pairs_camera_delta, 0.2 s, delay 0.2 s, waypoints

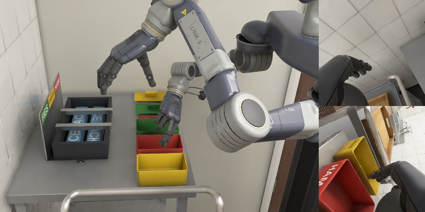R 5 97 1175, -52 81 27, 14 39 -91, 93, tips 15 -8 124, 23 99 126, 7 101 125, -10 40 66, -21 39 59. L -75 -52 836, -2 87 49, 98 -8 19, 96, tips 15 12 123, 21 -106 124, 4 -106 125, -13 -107 122, -28 -104 102. Base. Camera 754, 2 -87 -49

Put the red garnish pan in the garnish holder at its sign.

R: position x=-1 y=-3 z=+9 rotation rx=+6.0 ry=+3.3 rz=+2.2 grip=-1 index index_x=+0 index_y=+2 index_z=-1 middle middle_x=+0 middle_y=+1 middle_z=+0 ring ring_x=+0 ring_y=+0 ring_z=+0 little little_x=+0 little_y=+0 little_z=+0 | L: position x=+0 y=+0 z=+0 rotation rx=+0.0 ry=+0.0 rz=+0.1 | base forward=+0 left=+0 turn_left=+0.0
